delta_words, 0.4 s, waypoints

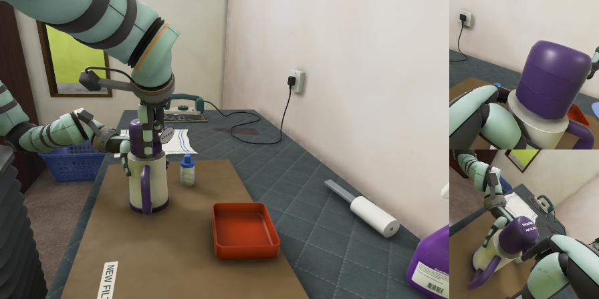R -122 188 471, -1 100 0, -7 0 100, 50, tips 13 -8 104, 14 73 107, 5 36 62. L -163 285 555, 55 44 -71, -79 0 -61, 74, tips 13 2 105, 18 -85 105, 4 -84 106. Base. Camera 398, 2 38 92, 100 -5 0

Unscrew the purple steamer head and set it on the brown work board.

R away 60 tipaway 0 open 1t500500500i499502499m500500500 L right 1 down 2 away 1 tipaway 0 close 16t498461497i498523502m500520500 B500500500
